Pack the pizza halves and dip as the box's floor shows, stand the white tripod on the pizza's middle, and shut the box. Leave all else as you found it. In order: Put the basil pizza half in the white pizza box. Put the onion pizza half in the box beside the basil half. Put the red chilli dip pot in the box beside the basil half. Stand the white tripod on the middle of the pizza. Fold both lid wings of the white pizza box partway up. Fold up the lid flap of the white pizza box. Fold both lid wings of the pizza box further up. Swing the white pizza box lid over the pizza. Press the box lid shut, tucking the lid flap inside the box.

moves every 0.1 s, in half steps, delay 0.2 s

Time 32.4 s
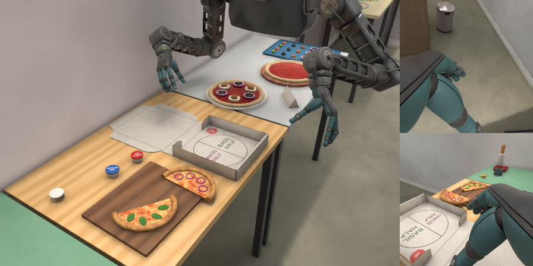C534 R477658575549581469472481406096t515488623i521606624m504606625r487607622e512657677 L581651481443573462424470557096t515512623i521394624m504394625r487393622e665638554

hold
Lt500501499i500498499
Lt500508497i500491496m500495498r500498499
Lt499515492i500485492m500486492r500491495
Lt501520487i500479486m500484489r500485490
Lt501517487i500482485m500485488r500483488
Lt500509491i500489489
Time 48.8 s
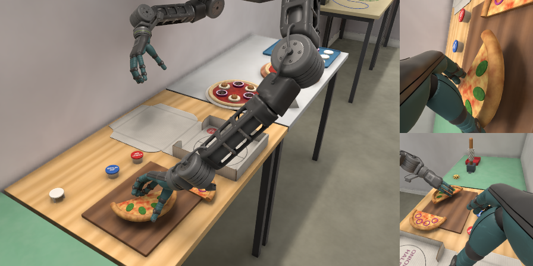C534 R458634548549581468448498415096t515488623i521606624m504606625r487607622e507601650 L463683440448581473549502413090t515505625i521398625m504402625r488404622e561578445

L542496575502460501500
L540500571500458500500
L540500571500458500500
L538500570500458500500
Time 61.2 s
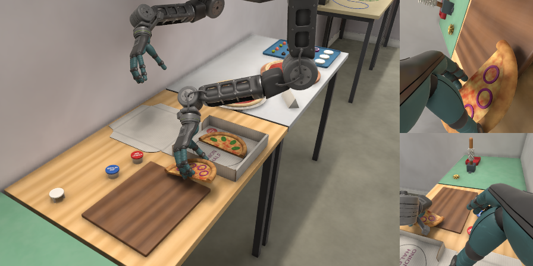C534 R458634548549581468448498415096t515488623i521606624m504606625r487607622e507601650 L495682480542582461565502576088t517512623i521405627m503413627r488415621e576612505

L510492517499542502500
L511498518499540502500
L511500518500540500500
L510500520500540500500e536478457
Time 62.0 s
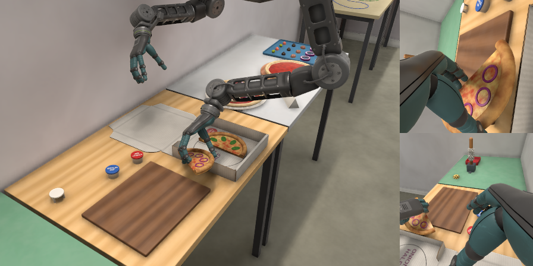C534 R458634548549581468448498415096t515488623i521606624m504606625r487607622e507601650 L498680487513582444596504529084t517509624i521405627m503413627r488415621e593605491

L511500515499542502500
L511500515502540501500
L511500515502540501500
L508498516502540501500
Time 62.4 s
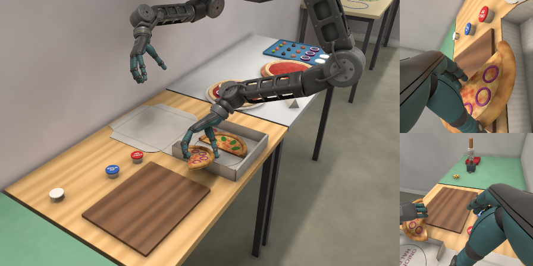C534 R458634548549581468448498415096t515488623i521606624m504606625r487607622e507601650 L499680490496582443600505501084t517508624i521405627m503413627r488415621e599599482

L511500515500542500500
L511500515502542501500
L511500515500540503500e506470458
L509500514500540503500
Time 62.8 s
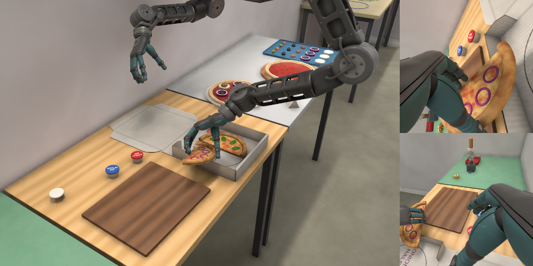C534 R458634548549581468448498415096t515488623i521606624m504606625r487607622e507601650 L501680494480582447596506473083t517508624i521405627m503414627r488415621e601593475

L509500514502540501500
L511500513502540501500
L512500514502540501500
L511500513500542500500
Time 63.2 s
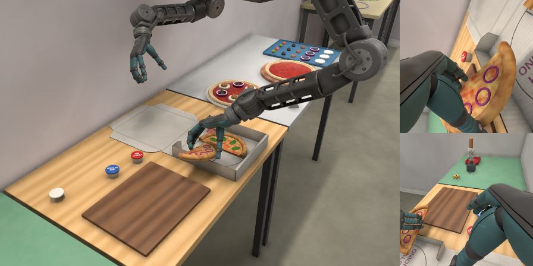C534 R458634548549581468448498415096t515488623i521606624m504606625r487607622e507601650 L502680497464582455585508447083t517507624i521405627m503414627r488415621e602588467

L508500513500542500500
L508500513502540501500
L509500514502540501500
L509500514503540500500
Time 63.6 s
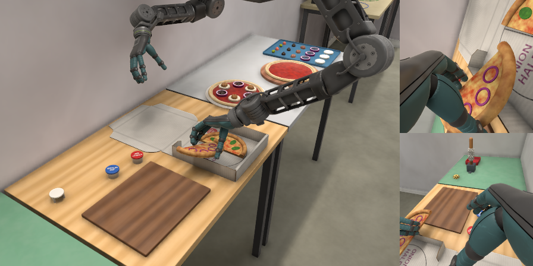C534 R458634548549581468448498415096t515488623i521606624m504606625r487607622e507601650 L503680500453582467566508426083t517507625i521405627m503414627r488415621e602584463

L508500513503540500500
L507500510502540501500
L509500511500542500500
L509498514500542500500
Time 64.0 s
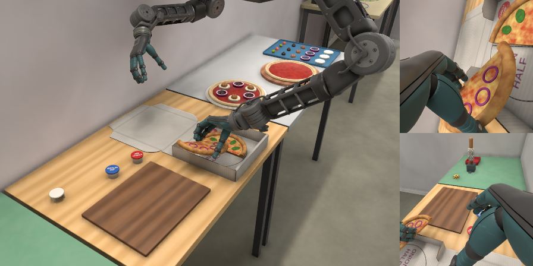C534 R458634548549581468448498415096t515488623i521606624m504606625r487607622e507601650 L505680503445582482543510410083t517507625i521405627m503414627r488415621e601582461

L506498512503540500500
L508500513503540500500
L506500512503540500500
L503500512500540500500
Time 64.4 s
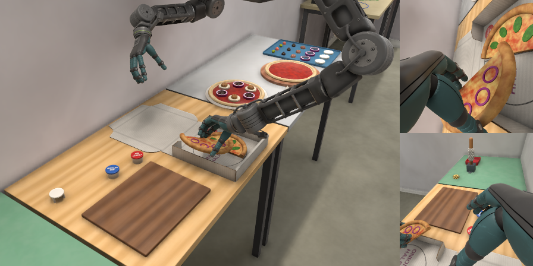C534 R458634548549581468448498415096t515488623i521606624m504606625r487607622e507601650 L507680507442582500516511402082t517507625i521405627m503414627r488415621e598582458

L506500512500540500500
L507500515503542500500
L506500512503542500500
L503500512501540498500
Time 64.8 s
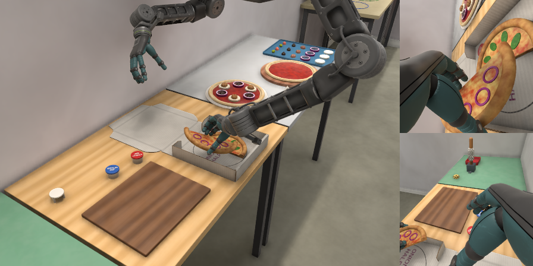C534 R458634548549581468448498415096t515488623i521606624m504606625r487607622e507601650 L508680510444581516488511401082t517507625i521405627m503414627r488415621e592583456

L505500514501540498500t499495501i500502500m501505499r500502500
L504502515501540498500
L503504512503538500500t499498498i500505499m500504501r500510500
L501504508500524500500t500498498i500506499m500504501r500512500
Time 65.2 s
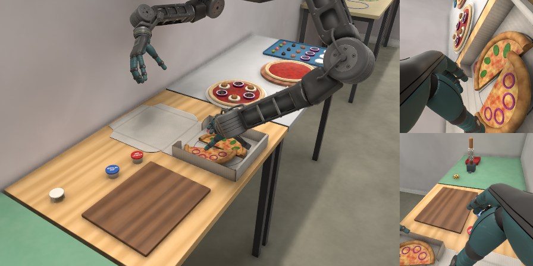C534 R458634548549581468448498415096t515488623i521606624m504606625r487607622e507601650 L509680513451581532461512409067t515498627i521407627m504425625r488417621e585586455

Lt500498498i500506499m500504501r500511500
Lt500494499i500509499m500503500r500505500
Lt500490500i500510500r500502500
Lt500488500i500512500
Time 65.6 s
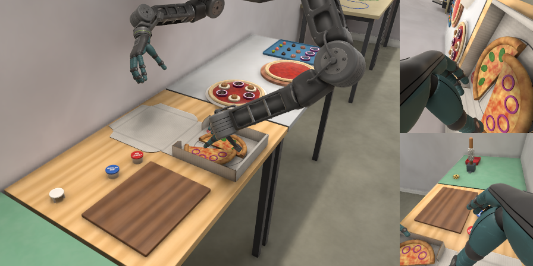C534 R458634548549581468448498415096t515488623i521606624m504606625r487607622e507601650 L510680515455581537451512414056t515494625i521415626m504430626r488429622e582587455

Lt500488500i500511500
Lt500489500i500505500
Lt500495500i500504500
Lt500499500i500501500
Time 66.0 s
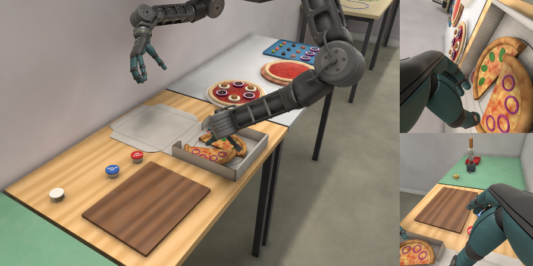C534 R458634548549581468448498415096t515488623i521606624m504606625r487607622e507601650 L510680515455581537451512414035t515480625i521428625m504430626r488430622e582587455

L500500500500498500500t500505500i500497500m500496500r500496501
L502502501499492502500t499520500i501481500m500481501r500483502
L503502500497484500500t500534497i501466498m500466499r500465498
L504504501496478502500t500534495i500465495m500465497r500464495
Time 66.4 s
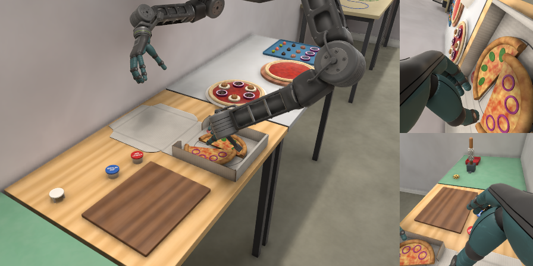C534 R458634548549581468448498415096t515488623i521606624m504606625r487607622e507601650 L509680515454581536453512413045t515484625i521423626m504424626r488424623e583587455

L503504500494474501500m500477496
L504504501494472501500t500510496i500490496m500488496r500489497
L503504502494472501500
L505504504495472504500
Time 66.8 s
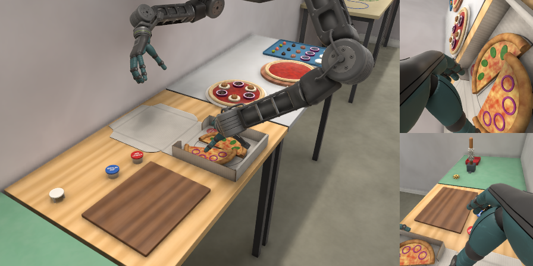C534 R458634548549581468448498415096t515488623i521606624m504606625r487607622e507601650 L510681514448582525468509406096t515517620i521389621m504389623r488388618e588585455

L503504502495470504500
L503504502496470502500
L504506501494472501500
L503504502494476501500
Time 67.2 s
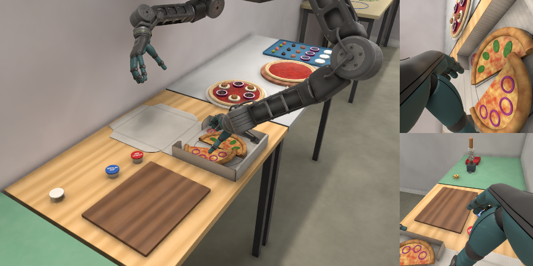C534 R458634548549581468448498415096t515488623i521606624m504606625r487607622e507601650 L510682514444582511488505401096t515519619i521388620m504387621r488387618e593584457

L503504502496478502500
L502502501496482502500
L502502501497488500500
hold
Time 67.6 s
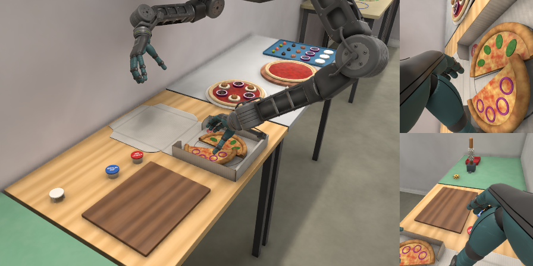C534 R458634548549581468448498415096t515488623i521606624m504606625r487607622e507601650 L511683514442582501502502400096t515519619i521388620m504387621r488387618e595583457

L498500499500498500500
L500500500
hold
L500504500t500498502i500503502m500503502r500503501
L500526497502500501500t500497501i500502500m500501500
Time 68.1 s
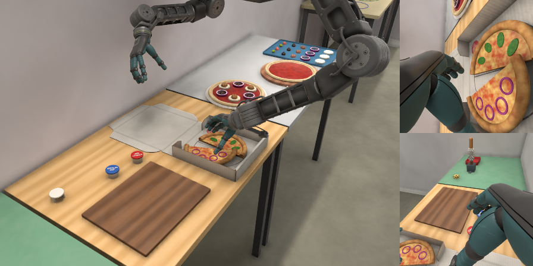C534 R458634548549581468448498415096t515488623i521606624m504606625r487607622e507601650 L511683514442582498506502400096t515519619i521388620m504387621r488387618e596583457

L498550496504500501500t500498501i500502501m500502501r500502501
L497560498t500496501i500502501
L497556498t500500501i500500501m500501501
L498548496t500498501i500499500
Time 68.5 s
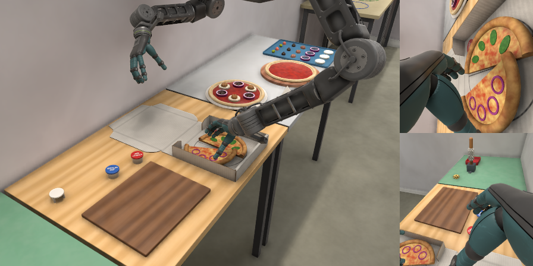C534 R458634548549581468448498415096t515488623i521606624m504606625r487607622e507601650 L511691514442581499506504400096t515516621i521390621m504389623r488389619e595588462

L500538497t500502499i500499500m500499500
L500522497t500501499i500501500m500500501
Lm500500501
Lm500501500
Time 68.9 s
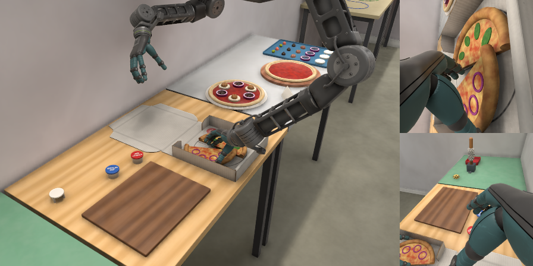C534 R458634548549581468448498415096t515488623i521606624m504606625r487607622e507601650 L510699513442581499506504400096t515516621i521390622m504389623r488389619e594593467

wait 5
L498500499
hold
hold
hold
Lt500490504i500509504m500511502r500511502
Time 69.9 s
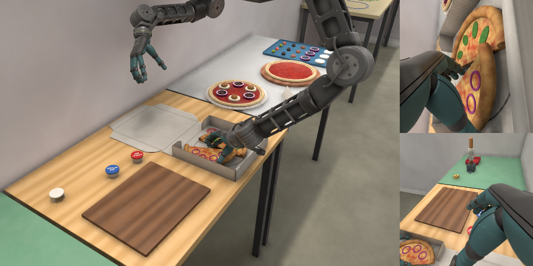C534 R458634548549581468448498415096t515488623i521606624m504606625r487607622e507601650 L510699513442581499506503400096t515516621i521391622m504390623r488389619e594593467

hold
Lt500491503i500510502m500510501
Lt500494501i500506501m500513501r500514501
Lt500506498i500501500m500513500r500513500
Lm500513500r500512500
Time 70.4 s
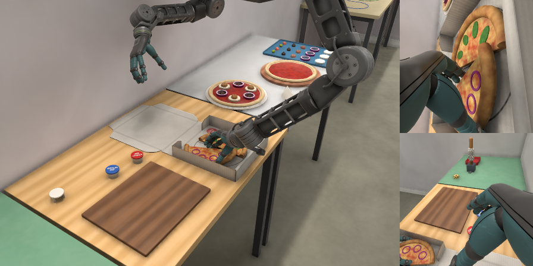C534 R458634548549581468448498415096t515488623i521606624m504606625r487607622e507601650 L510699513442581499506504400094t515509624i521399625m504400625r488400621e594593467

L501500498500500500500t500495502i500508500m500504500r500503500
Lt500487504i500512501m500503500
Lt500484504i500511500m500503500
L499502502t500487504m501506500
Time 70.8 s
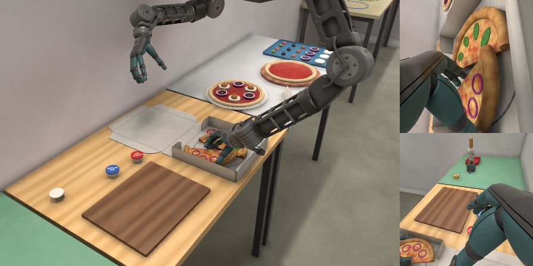C534 R458634548549581468448498415096t515488623i521606624m504606625r487607622e507601650 L510699513442581499506504400093t515513623i521404626m503406625r488413621e594593467

Li499508501
Lt500489503
hold
hold
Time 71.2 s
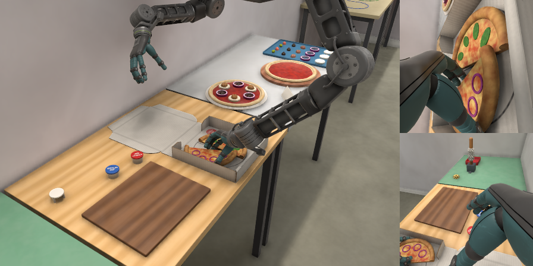C534 R458634548549581468448498415096t515488623i521606624m504606625r487607622e507601650 L510699512442581499506504400091t515512623i521406625m503406625r488412622e594593467

L502488501500502500500
L504478501502506501500
L504478498504514501500
L504488495507522498500
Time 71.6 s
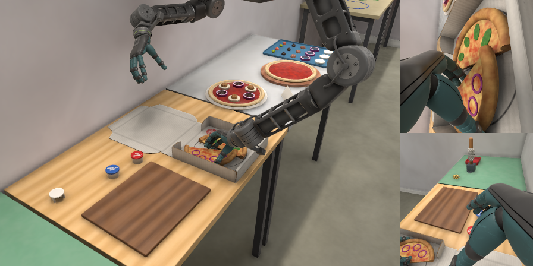C534 R458634548549581468448498415096t515488623i521606624m504606625r487607622e507601650 L510697513442581500506504400089t515510624i521406626m504407625r488412622e594592467

L501494496510530497500
L502498497511534498500
L504500495511536498500
L502500497510534497500
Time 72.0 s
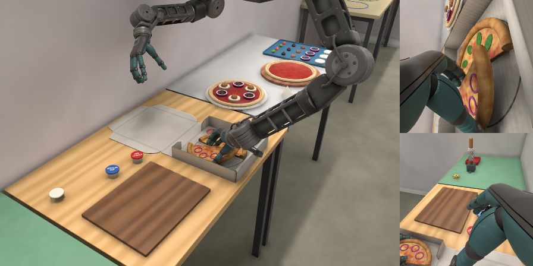C534 R458634548549581468448498415096t515488623i521606624m504606625r487607622e507601650 L511695513444581516486510401086t515509624i521407626m504408625r488412622e590591463

L501500496507528498500t499492502i500508500m500504500
L501500498506522499500
hold
hold
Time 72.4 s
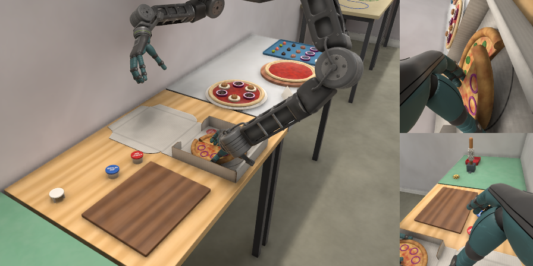C534 R458634548549581468448498415096t515488623i521606624m504606625r487607622e507601650 L512695513450581531467515407085t515509624i521408626m504409625r488412622e584593462

hold
Lm499504500r500501500
hold
L500504503503500500500
L504508508504500498500
L506510512
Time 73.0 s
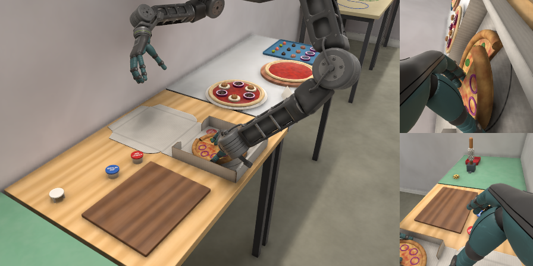C534 R458634548549581468448498415096t515488623i521606624m504606625r487607622e507601650 L512695513450581532465516407084t515508624i521409625m504410625r488413622e584594462

L511508513501500498500
L510506510
L505502506
hold
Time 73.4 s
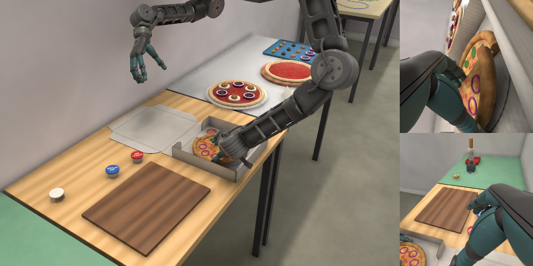C534 R458634548549581468448498415096t515488623i521606624m504606625r487607622e507601650 L514697515451580534466518408083t515508624i521409626m503410625r488413622e583595464

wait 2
Lt500496501i500503500m500502500
Lt500501500i500499500m500500501
Lt500502499i500498500m500498500r500498500
Lt500504499i500496500m500495500r500495500
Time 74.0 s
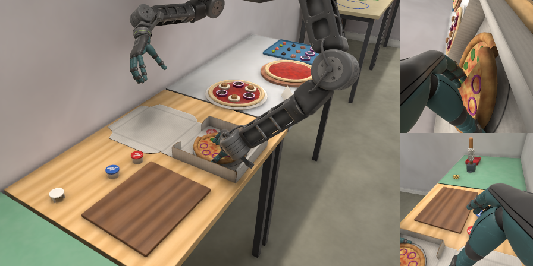C534 R458634548549581468448498415096t515488623i521606624m504606625r487607622e507601650 L514697515451580534466518408083t515508624i521409626m503410625r488413622e584595464

Lt500509495i500485498m500483499r500483500
Lt500514493i500483496m500481497r500481498
Lt500507496r500485498
Lt500499501i500495498m501494498r500491498
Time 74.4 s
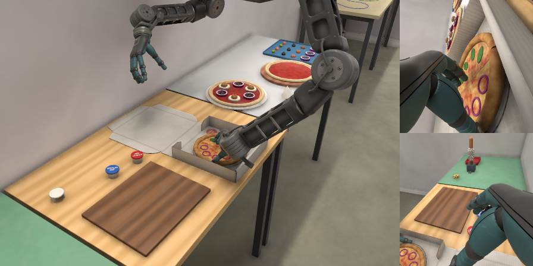C534 R458634548549581468448498415096t515488623i521606624m504606625r487607622e507601650 L514697515451580534465518408096t515516621i521398625m503399626r488402622e584595464

Lt501495503
hold
Lt500499500
hold
